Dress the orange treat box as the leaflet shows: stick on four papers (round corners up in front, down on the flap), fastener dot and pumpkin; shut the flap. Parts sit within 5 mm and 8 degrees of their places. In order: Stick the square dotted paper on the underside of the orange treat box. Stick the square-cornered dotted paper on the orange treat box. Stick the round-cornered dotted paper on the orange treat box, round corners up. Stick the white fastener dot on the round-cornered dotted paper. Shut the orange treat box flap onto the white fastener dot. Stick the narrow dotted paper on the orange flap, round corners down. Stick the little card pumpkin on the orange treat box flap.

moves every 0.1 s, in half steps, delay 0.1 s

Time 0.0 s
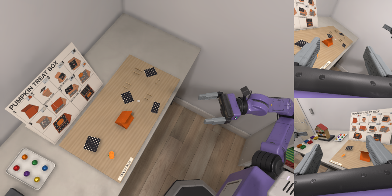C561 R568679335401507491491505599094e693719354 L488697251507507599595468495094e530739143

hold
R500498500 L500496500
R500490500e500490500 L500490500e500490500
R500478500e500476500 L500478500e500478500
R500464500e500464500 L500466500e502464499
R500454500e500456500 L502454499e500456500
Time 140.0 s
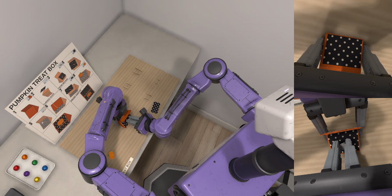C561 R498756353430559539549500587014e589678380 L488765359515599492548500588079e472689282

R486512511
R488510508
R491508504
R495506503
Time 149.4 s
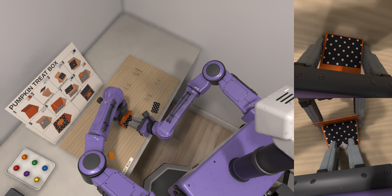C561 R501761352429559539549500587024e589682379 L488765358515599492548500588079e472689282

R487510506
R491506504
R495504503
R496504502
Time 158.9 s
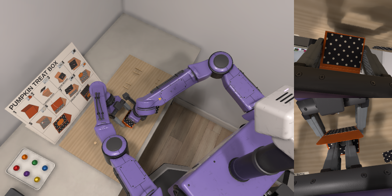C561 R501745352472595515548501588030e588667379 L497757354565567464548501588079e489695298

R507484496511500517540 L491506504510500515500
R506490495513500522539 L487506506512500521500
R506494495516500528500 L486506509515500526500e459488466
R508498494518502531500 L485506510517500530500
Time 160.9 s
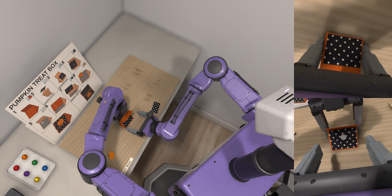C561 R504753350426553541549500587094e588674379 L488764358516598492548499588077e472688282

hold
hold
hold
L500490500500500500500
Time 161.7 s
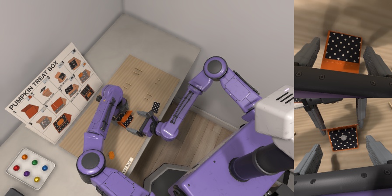C561 R504753350426553541549500587094e588674379 L488759359515599492548500588094e471686282

R483512511497500495500 L487410506e493464495
R469522518495502489500 L486410507
R456528524493502486500 L487420506
R451532528491502486500 L492444506
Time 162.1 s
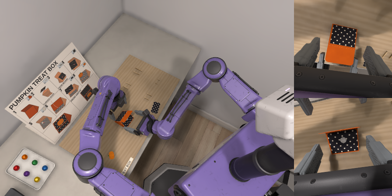C561 R500756352429557540549500587094e587675379 L485743360515599492548500588094e470679281

R456532528492500488500 L495470503
R464526522494500492500
R474520515
R486512507
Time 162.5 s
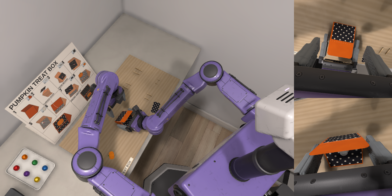C561 R491762357433564538550500587094e585679377 L484737360515599492548500588094e470675281

R495506503
hold
hold
R500500500500500500476
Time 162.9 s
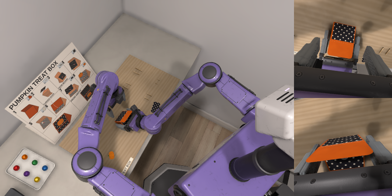C561 R490763358433564538550500587094e584681376 L484737360515599492548500588094e470675281

hold
hold
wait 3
R500500500500500500504
hold
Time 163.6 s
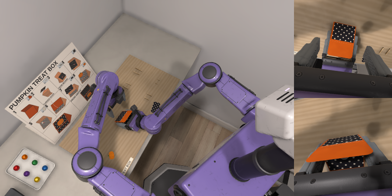C561 R490763357433564538550500587077e584681376 L484737360515599492548500588094e470675281

R500492500
R500476500
R500464500
R500458500
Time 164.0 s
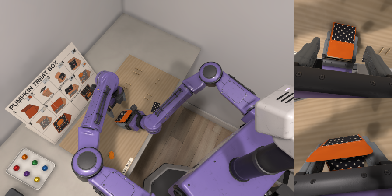C561 R490762357433564538550500587077e584680376 L484738360515599492548500588094e470675281

R500466500
R500480500
hold
hold
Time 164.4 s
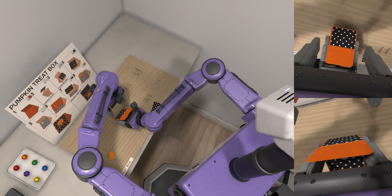C561 R490755358433564538550500587077e585675377 L484737360515599492548500588094e470675281

hold
B496500497
B483500491
L504498498 B469500483
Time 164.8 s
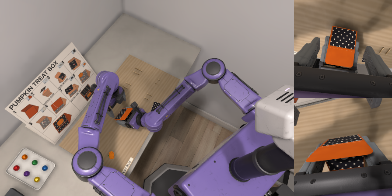C561 R491756357434565538550500586077e586675377 L485738360515598492548500588094e470675281

B461501478
R510492493 L512492492 B463501478
R504496498 B475500486
L494506505
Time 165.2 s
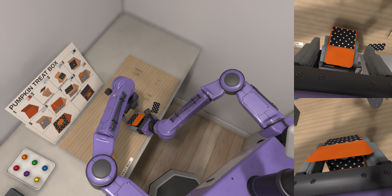C561 R507754350436564543555500583077e601675365 L502736353514599491554500584094e480675277

hold
hold
hold
L508492494
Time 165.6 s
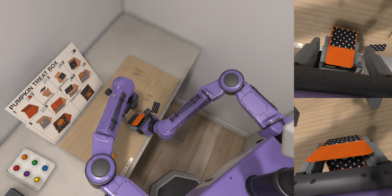C561 R506756351437565542556500583077e603675363 L500739354515598490554500584094e481675276

hold
hold
hold
hold
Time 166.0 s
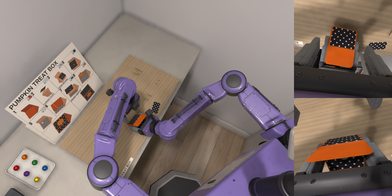C561 R507755350436564542556500583077e603675363 L501737353514599491554500584094e482675276

hold
hold
R525496510502498499500 L506502499505508502460
R548496526503496496500 L510506502512516505460
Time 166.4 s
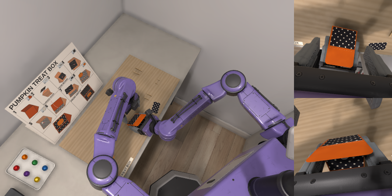C561 R507755350436564542555500583077e603675363 L502737353514599491554500584094e481675276

R575494539505496493500 L516510501519524506460
R592492547507496492500 L523510502524530508460
R600490549507494492500 L525510501524532508500
R602490550506494490500 L525512501525534510500
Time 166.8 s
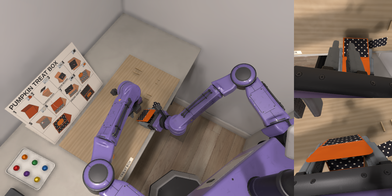C561 R521754358437565543553495585077e613671369 L505739354509600502567493574018e479676272

R601490551506494490500 L525512501525534510500e486520476
R601492551506494490500 L523512502527534509500e485526469
R601492551507494492500 L523510502526534507500
R595494549507494492500 L525510501526532507500
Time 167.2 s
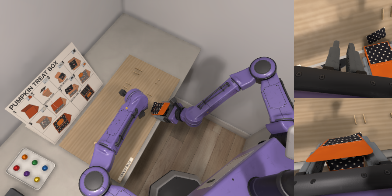C561 R540752367439567543549489587077e631665373 L509742354505599516582487555018e477679268

R573510540505496493500 L527512500524532508500
R542522531 L527510500525534510500
R510534520 L523510502525534510500
R494536510501500497500 L523512502526534507500
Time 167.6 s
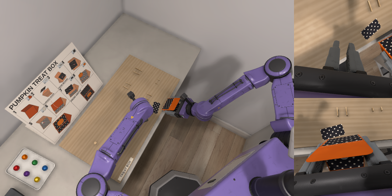C561 R553754374440568543546485587077e646663374 L514743354504595531593485533018e475682263

R490524503 L525510501526532507500e491526473
L527510500526532507500e493530472
L529508499525534510500
L530506501525534510500
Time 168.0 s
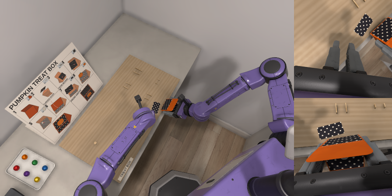C561 R551758375441568543546484588077e644666374 L519746355507589545599487510018e473687258

L529508499525534510500
L527510500526532507500
L529510499526532507500
L528514502524532508500e499524480
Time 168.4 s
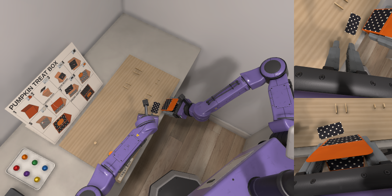C561 R551758375441568543546484588077e644666374 L524747355513581557599494486018e472690254

L530524512519526506500e508530498
R500500500 L528538526513516505500
L526544534507508501500
L518544533
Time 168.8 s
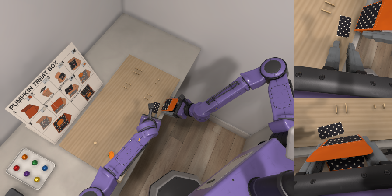C561 R551758375441568543546484587077e644666374 L530752358519575564596500471018e474695253

L511528522
hold
hold
hold
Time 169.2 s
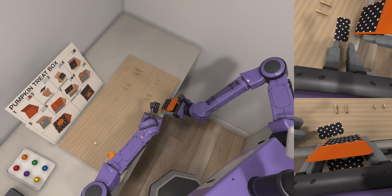C561 R551758375441568543546484588077e644666374 L532757362520574564596500471018e476698258

L500500500
R500502500
R493510499499498498500
R488518497
R488520497501498497500
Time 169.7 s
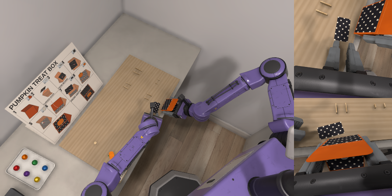C561 R551758375441568543545484588077e643666374 L532757362520574564596500471018e476698258

R490516498
R496508500499500498500
hold
hold
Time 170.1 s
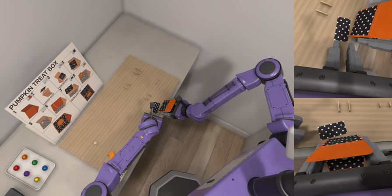C561 R549761375441569543544483588077e640668374 L532757362520574564596500471018e476698258

hold
R496504502
R492504502
R490504503
R491506504
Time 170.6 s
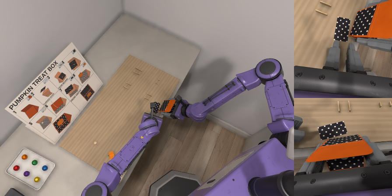C561 R548761375441569542544484588077e639668374 L532757361519574564596500471018e476698258

R491506504
R491504504
R491502504
R491500504
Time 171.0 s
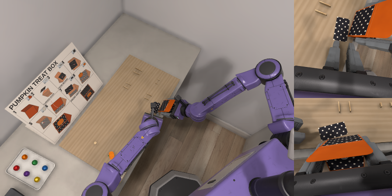C561 R548761375442569542544484588077e639668374 L532757361519574564596500471018e476698258

R491498504
R491496504
R493494504
R493492504
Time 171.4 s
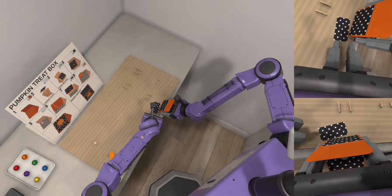C561 R548761375442570542544483588077e638667374 L532757362519574564596500471018e476698258

R493490504
R493488504
hold
hold
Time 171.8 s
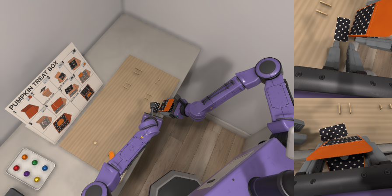C561 R547760375442570542544483588077e639666374 L532757362519574564596500471018e476698258

hold
hold
R495500503502500504500
R494502505
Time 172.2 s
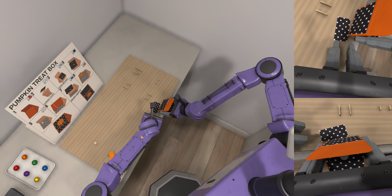C561 R547759375442570542544483588077e639666374 L532757362519574564596500471018e476698258

R494502505500500504500
R494502505498502505500
R494502505497502508500
R494504505495502509500
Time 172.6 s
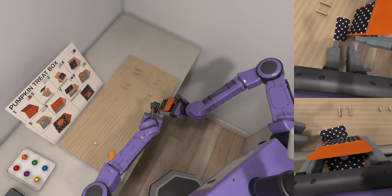C561 R547759375440568542544485588077e640667374 L532757361519574564596500471018e476698258

R495506507495502507500
R495506507494502505500
R492506506494502505500
R492508506495502504500
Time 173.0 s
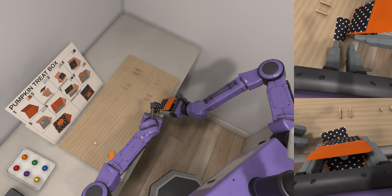C561 R546759376436566539545491589077e643669374 L532757361519574564596500471018e476698258

hold
hold
hold
hold
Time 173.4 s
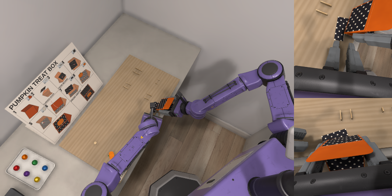C561 R545759376434565538546494589077e644671374 L532757362520574564596500471018e476698258

L503514510
L504526518
L507536528e520524523
L507534532
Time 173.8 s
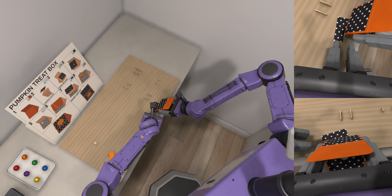C561 R545759376435565538546494589077e644671374 L532759363520574564596500471018e477699259

L506526530
R504502500 L504516522
R518496496498500496500 L503508512
R534488492496500497500 L501504506
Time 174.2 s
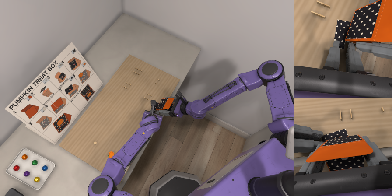C561 R545759376435565538546494589077e644671374 L533764368520574564596500471018e481702264

R553474485 L504502505
R562468481497500499500 L508502507
R547474486 L510502506
L507502505
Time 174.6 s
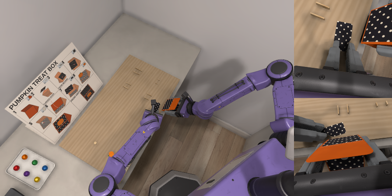C561 R554755374435567537546495589077e653668373 L534765370520574564596500471018e481703265

hold
hold
hold
L499502503500500500482
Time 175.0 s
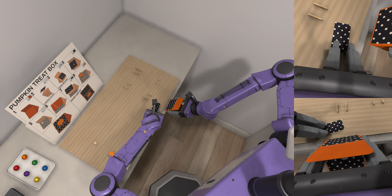C561 R556754373436567537546495589077e656667373 L535765370520574564596500471018e482703266

hold
hold
hold
hold
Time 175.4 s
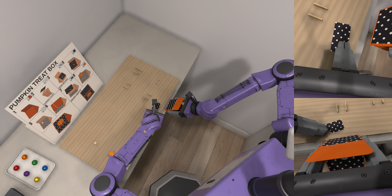C561 R557754373436567537546495589077e656667373 L535765370520574564596500471000e482703266

hold
L500502504495500503500
L500500504483500506500
L501500506473500509500
L501498506465498510500e524470553
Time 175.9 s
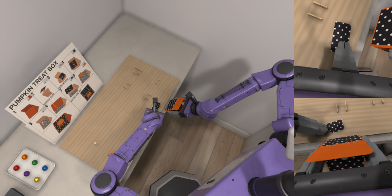C561 R557754373436567537546495589077e656667373 L535765370518579559596500470000e482701268

L502494508461498512500
L502492508460500513500
L502490508466500512500
L502488508474500510500
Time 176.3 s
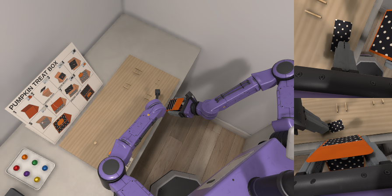C561 R557754373436567537546495589077e656667373 L535764371511592536596500471000e488695278

L502484508481500507500
L502480508488500503500
L503476510495500503500
L504478507496500502500e509494509
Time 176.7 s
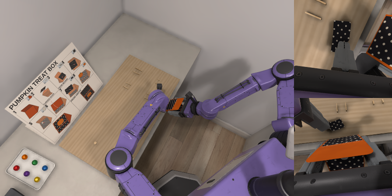C561 R557754373436567537546495589077e656667373 L535761372508597524596500471000e493690286

L503472505
L500464504
L499448503
L500434500e491470500
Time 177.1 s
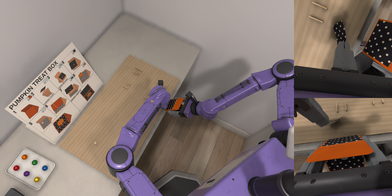C561 R557754373436567537546495589077e656667373 L536755373507597523596500471000e494688287

L500432500e491468500
Re498494501 L500440500e493474499
L500458500
hold
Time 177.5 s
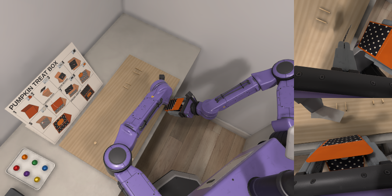C561 R557754373436567537546495589077e656667373 L536743373507597523596500471000e492683287

L500494500
hold
hold
L490492494500492496500
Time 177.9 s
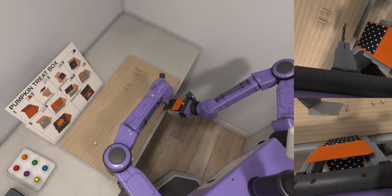C561 R557754373436567537546495589077e656666373 L536742373507597523596500471000e492681287

L478482486502482490500
L464472477503472483500
L457468472503468479500
L453464472502464477500e454498447
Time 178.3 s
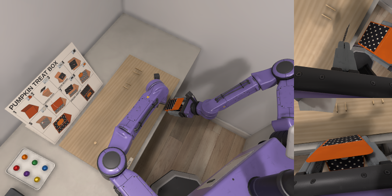C561 R557754373436567537546495589077e656666373 L531738370511596526598493483000e488680283

L453464472502464477500
L453464472502464477500
L453466472500464478500
L453464472499464476500
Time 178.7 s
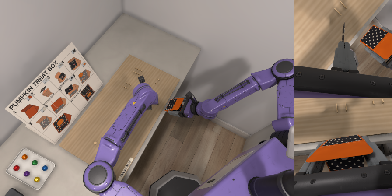C561 R557754373436567537546495589077e656666373 L522731365519593531597478506000e479679272

R496500497 L455466471498466474500
R478500491 L455466471498466474500
R454502483 L453466472497466475500e476498447
R430504474499502503500 L451466473497466475500e479498448
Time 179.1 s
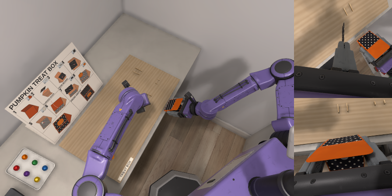C561 R554754372436567537546495589077e654666373 L514725360526590536589463528000e473677262

R411504468 L450468471496468473500e482500444
R405502464497500504500 L453468472496468473500e484500443
R402502463497500504500 L453470472496468473500e486494449
R404506462 L454474469495468471500e488496448
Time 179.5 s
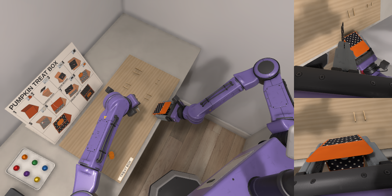C561 R538755366435566537546497589077e637667374 L504718354533585540572450547000e470677251

R405504464500500504500 L453470472493468472500e491496449
R404502462500500504500 L453472472492470470500
R404504462497502504500 L453474472492470470500
R402504463497502504500 L453474472492470470500
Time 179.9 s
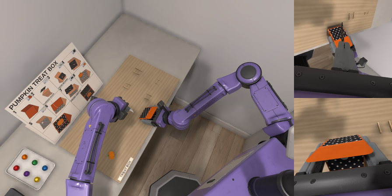C561 R519756359434565537547498588077e620671371 L496713349540580545551440562000e468676242

R406502466 L453474472492472470500
R418502469499500503500 L459476475492476475500
R434504474 L468482480494480478500
R462516485499500503500 L483488488496488487500
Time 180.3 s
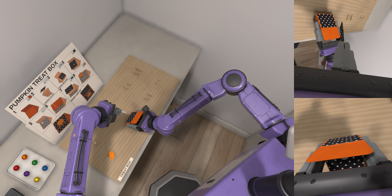C561 R502757353433565536548500588077e605676364 L487708344546575549527436572000e467675234

R485526496 L494496496497494495500
R498530501
R502524504
R501518502
